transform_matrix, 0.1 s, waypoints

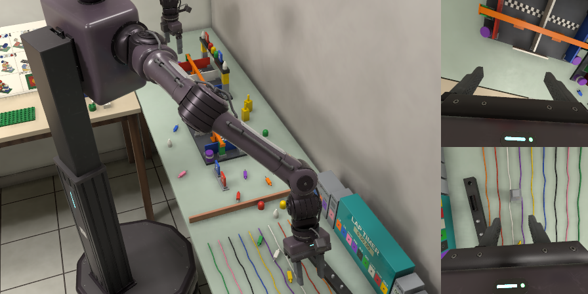R 120 -805 908, -13 -34 -93, -94 35 0, 49. L 548 346 974, 0 0 -100, -18 -98 0, 110. Base. Camera -514 -1220 1963, 49 59 -64, 75 -66 -3
right matrix: -0.324 -0.937 -0.131 0.120 -0.874 0.349 -0.339 -0.805 0.363 0.005 -0.932 0.908; gripper: 0.049
left matrix: 0.983 -0.181 0.000 0.548 -0.181 -0.983 0.000 0.346 0.000 0.000 -1.000 0.974; gripper: 0.110
base: 0.000 0.000 0.000

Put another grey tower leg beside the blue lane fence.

right matrix: -0.326 -0.937 -0.123 0.101 -0.881 0.349 -0.321 -0.842 0.343 0.004 -0.939 0.908
left matrix: 0.983 -0.181 -0.001 0.548 -0.181 -0.983 -0.001 0.346 -0.001 0.001 -1.000 0.974
base: 0.001 0.000 0.000
